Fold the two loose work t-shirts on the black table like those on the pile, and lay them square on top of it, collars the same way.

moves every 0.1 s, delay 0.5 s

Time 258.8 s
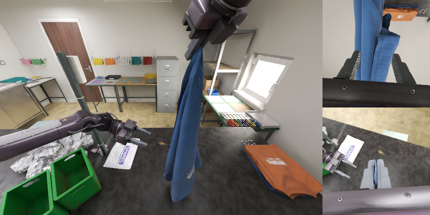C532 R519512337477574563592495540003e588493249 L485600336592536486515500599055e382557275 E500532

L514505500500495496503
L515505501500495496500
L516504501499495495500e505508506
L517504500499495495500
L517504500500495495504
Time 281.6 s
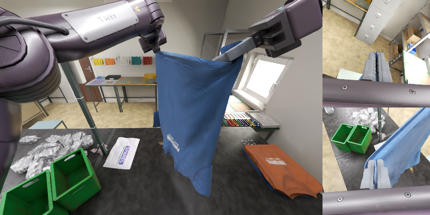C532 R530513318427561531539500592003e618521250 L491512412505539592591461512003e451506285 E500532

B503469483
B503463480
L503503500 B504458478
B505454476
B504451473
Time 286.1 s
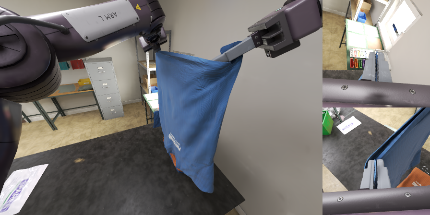C532 R530513318427561531539500592003e618522250 L492512411505539592592462512003e451506284 E500532

hold
hold
hold
hold
hold
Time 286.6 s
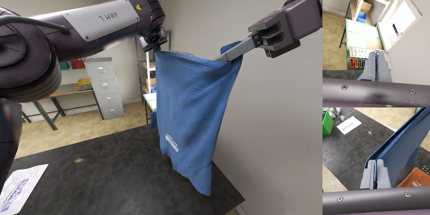C532 R530513318427561531539500592003e618522250 L492512411505539592592462512003e451506284 E500532

hold
hold
hold
hold
hold
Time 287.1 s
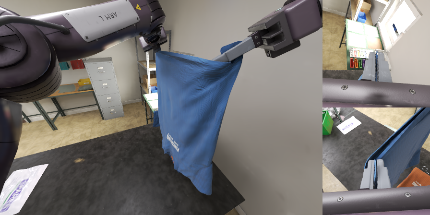C532 R530513318427561531539500592003e618522250 L492512411505539592592462512003e451506284 E500532

hold
hold
hold
hold
hold
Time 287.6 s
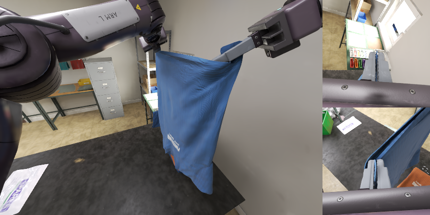C532 R530513318427561531539500592003e618522250 L492512411505539592592462512003e451506284 E500532

hold
hold
hold
hold
hold
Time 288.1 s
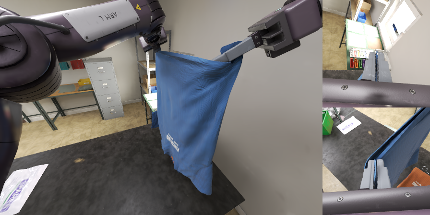C532 R530513318427561531539500592003e618522250 L492512411505539592592462512003e451506284 E500532

hold
hold
hold
hold
hold
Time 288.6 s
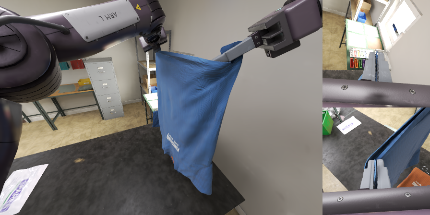C532 R530513318427561531539500592003e618522250 L492512411505539592592462512003e451506284 E500532

hold
hold
E501507
E505528
E510556
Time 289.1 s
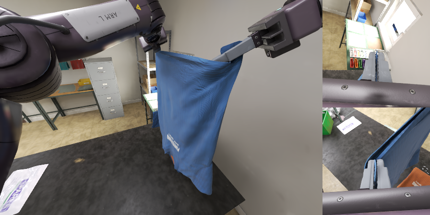C532 R530513318427561531539500592003e618522250 L492512411505539592592462512003e451506284 E500532

E514576
E514577
E510555
hold
hold
hold
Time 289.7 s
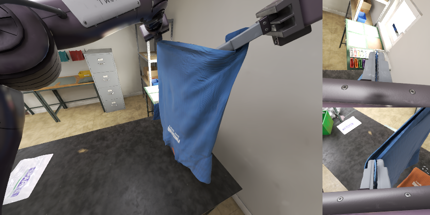C538 R531511318428561533541500591003e618519249 L495509412506539592592462510003e452504286 E501538

hold
hold
hold
hold
R497504496 L496507499
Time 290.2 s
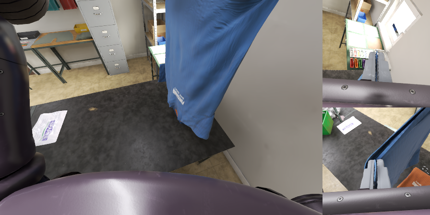C554 R536505320429561536545500589003e619514246 L504504415511539591592462506003e455498291 E504554

R496508495 L496512498
R494511495 L495515498
R493513495499499499500 L494516498
R492515494 L493518497
R490516493 L491519496499499500500
R488517492500499500500 L489520495
R486517492500498500500 L488521495
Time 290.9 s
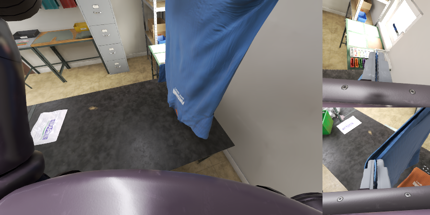C554 R535508319430561536545500589003e620515246 L504507415511539591592462505003e453498291 E504554

R482517491 L484521494499499500500
R478517490499498499500 L479521493499499501500
R475518489 L475520493499499502500e477506504
R474518489 L473520493499499502500e476507505
R474518489500498500500 L473521492498499501500e475510506
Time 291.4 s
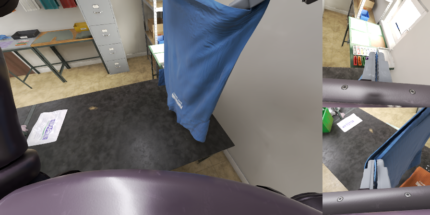C554 R531517318429561535545500590003e622520246 L500516413510540591592462507003e446497292 E504554

R476519489 L476521492498499501500e477511505
R477520489 L477522493499498502500
R478520490499498500500 L478522493499498502500
R478520490e496495508 L478522492499499502500
R478520489500498500500 L478522492499499501500
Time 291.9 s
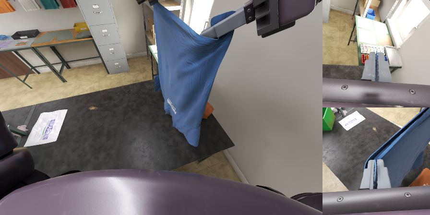C554 R520527314429562534543500590003e622522248 L489526410507542590593466509003e434498291 E504554

R477521489 L477522492498499501500
R477521489500498500500 L477523493498499501500
R478521489 L478523493499499502500e482514504
R479521490499498500500 L479523493499499502500e481516504
R479521490 L479522493499498501500
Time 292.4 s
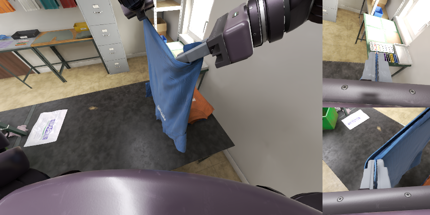C554 R508537310428562532541500591003e621521252 L477537406503545589595470512003e422500291 E504554

R479521489 L479522493499498501500
R479521489500498499500 L479523492499499502500
R479521489 L479522492498499502500e482518502
R478522489499498500500 L479522492498499502500e482519502
R478521489499498500500 L478522493499499502500
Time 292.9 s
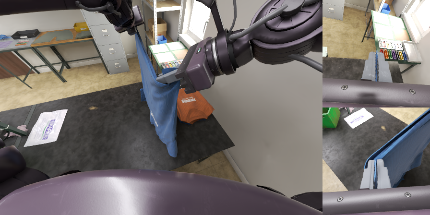C554 R497549306427561531539500592003e618519258 L466549402500547588595473515003e412505290 E504554

R479521489500498500500e481493519 L479522493499499501500
R480521489500498500500 L479522492499498501500e484519499
R480521488 L480521492499498502500e484520499
R480521489499498500500 L479521492499499502500
R479521489 L480521493499499502500
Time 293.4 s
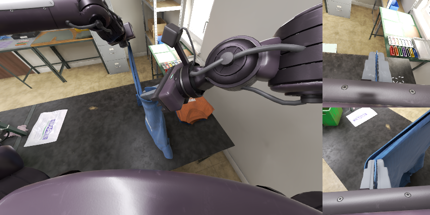C554 R485560303427562529537500593003e611515268 L455561398496550587596478518003e403512289 E504554

R479521489500498500500 L480522493498499502500e486519497
R480521489 L480521492498499501500e486520496
R480521488499498499500 L479521492499498501500
R480521488 L480520492499498502500
R481521488500498500500 L481521492499499502500e488519495
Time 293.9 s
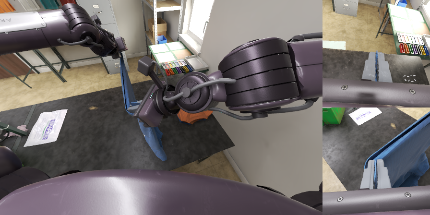C554 R474571299426562527535500594003e600512279 L443572394492552585596481521003e394519286 E504554

R482521488 L481520493499499502500e488520494
R482519489499498500500 L481520493499499502500
R483518489499498500500 L483518493499499501500
R485517490 L485516493499499501500
R486515490500498500500 L486515494499499502500e493516495
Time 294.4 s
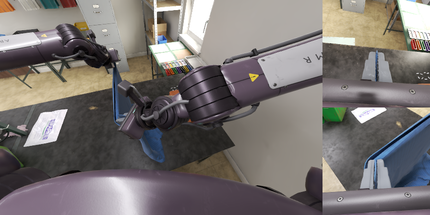C554 R463583295426562526533500594003e585512290 L432584391488555583596486524003e387527282 E504554

R488514490 L487513495e493516495
R490512491499498500500 L488511495500498501500e496508496
R491510492 L491509496
R493509492 L493508497
R495507493 L494506497500500501500
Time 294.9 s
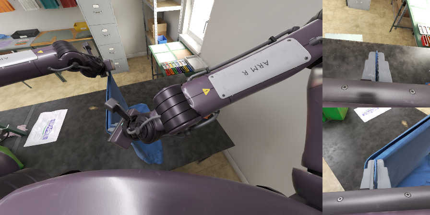C554 R453593292426562525532500595003e571517297 L422594387485557581596489525003e382534277 E504554

R498504494
L500500499
hold
hold
R501500495
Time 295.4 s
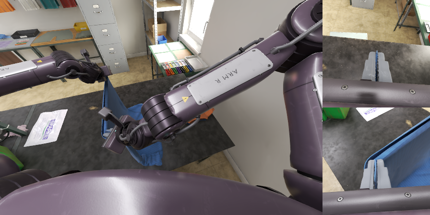C554 R447599290425562524530500595003e562521300 L416600385483558580596491527003e379539274 E504554

hold
hold
hold
hold
hold
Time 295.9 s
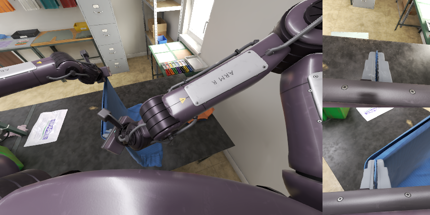C554 R447599290425562524530500595003e561521301 L416601385483558580596492527003e378540274 E504554

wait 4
R502500495
hold
R503500496 L503498500 B500501500
R504500496 B499502500
R504500496 L503499500 B499503500
R504500496 L504499500 B499503500
R505500496 L505499501 B499503500
R506500497e505497498 L505499501 B498504500
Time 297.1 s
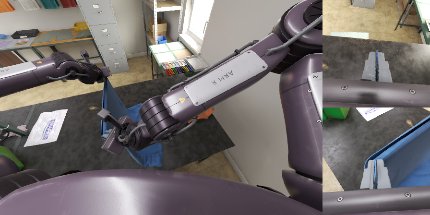C554 R447600290425562524530500595003e561521301 L416601385483558580596492527003e378540274 E504554

R507499497e505497498 L507498501 B498505500
R507499496 L507498501 B498505500
R507500497 L507499501 B498506500
R508500498 L508499502 B497507500
R509500498 L508498502 B497507500
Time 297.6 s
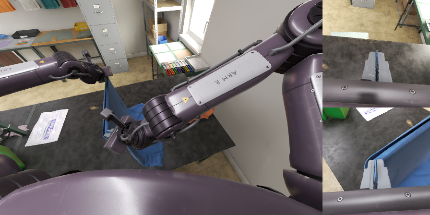C554 R448600290425562524530500595003e563521301 L417601386483558580596492527003e379539275 E504554

R510500497 L509499502 B497507500
R511500497 L510499502 B497508500
R511500498 L511498502 B496509500
R511500498 L511498503 B496510500
R511500498 L511499503 B496510500
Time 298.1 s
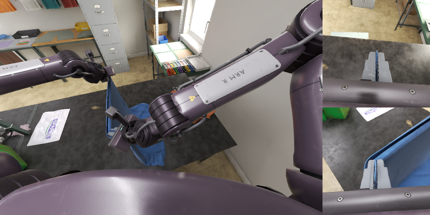C554 R451599291425562524530500595003e566521300 L420601387483558580596492527003e381539278 E504554

R511500499 L511499503 B496510500
R513500499 L512499503 B496511500
R514500499 L514499503 B496512500
R513500499 L514499503 B495512500
R513500499 L514499504e512497513 B495512500
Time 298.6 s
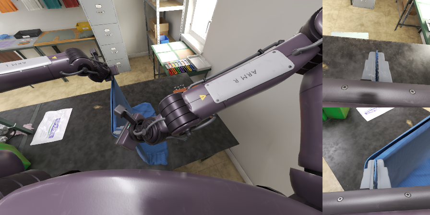C554 R456599293425562524530500595003e572521299 L425601388483558580596492527003e384538282 E504554

R515500499 L514499503e513496513 B495512500
R515500499 L514498503 B495513500
R515500500e517500493 L515499504 B495513500
R515500500 L516499504 B494514500
R516500500 L515500504 B494514500
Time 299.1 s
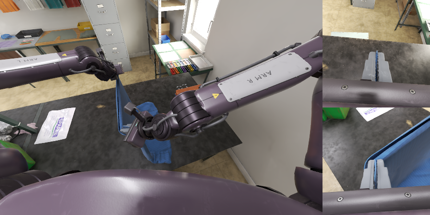C554 R463599295425562524530500595003e581522296 L432601391483558580596492527003e389536288 E504554

R516500500 L516499504 B494514500
R516500500 L517499504 B495514500
R517500500 L517499504 B494515500
R517500500 L517499504 B494515500
R517500501 L517499504 B494515500
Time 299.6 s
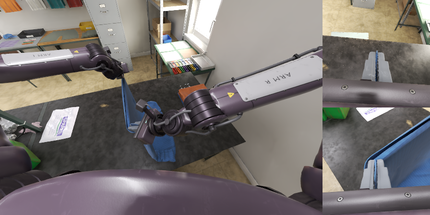C554 R470599297425562524530500595003e588522294 L439601393483558580596492527003e394535292 E504554

R517500500 L517499504 B494516500
R517500500e517502486 L517500505 B494516500
R517500501e516501485 L516500505 B494516500
R517500501 L516500505 B494516500
R517500501 L517499504 B493516500
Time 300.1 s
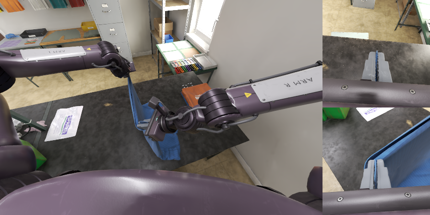C554 R478599300425562524530500595003e598524288 L447601395483558580596492527003e400534298 E504554

R517500501 L517499504 B493516500
R517500500 L518500504 B494516500
R517500500 L517500504 B494516500
R517500501 L517500505e519502509 B494516500
R516500501 L517500505e519501508 B493516500
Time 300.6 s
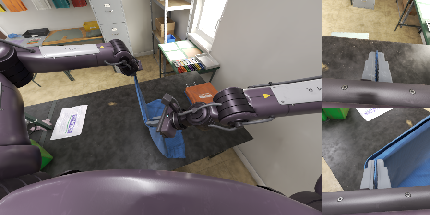C554 R487599303425562524530500595003e608525281 L456601398482558580596492527003e408535303 E504554

R516500501 L516500505e518502507 B494516500
R516500500 L516500504 B494516500
R516500501 L516500504 B494516499
R516500501 L515501504 B493516500
R516500501 L515500504 B494516500
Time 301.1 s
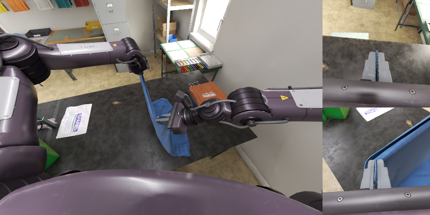C554 R496599306425562524530500595003e616529272 L465600401482558580596492527003e416535307 E504554

R515501501 L515500504501499499500 B494515500
R514500501 L515500504 B494515500
R515500501 L515501505 B494515500
R515500501 L514500504 B494515500
R514500501e504502489 L513500504 B494514500
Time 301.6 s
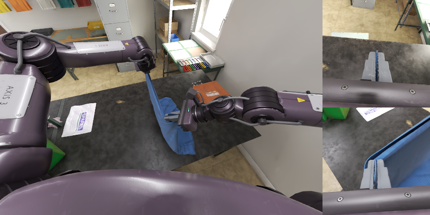C554 R506599309425562524530500595003e623533260 L474600404482558580596493527003e425536311 E504554

R513500500 L513500504 B495514500
R513500500 L512501503 B495514500
R513500501 L512501504 B495513500
R512500501 L512501504 B495513500
R512500500 L512501503 B495513500
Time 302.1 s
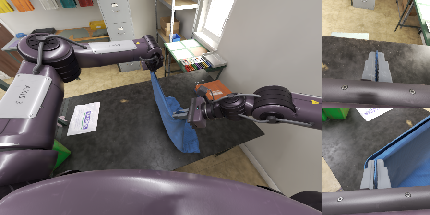C554 R513599311425562524530500595003e626537254 L482600407482558580596492527003e433537313 E504554

R511500500 L511501503 B495512500
R510499500 L509500503 B495511500
R511500500 L509500503 B495511500
R510500499 L510501502 B496511500
R509500499 L509501502 B496511500
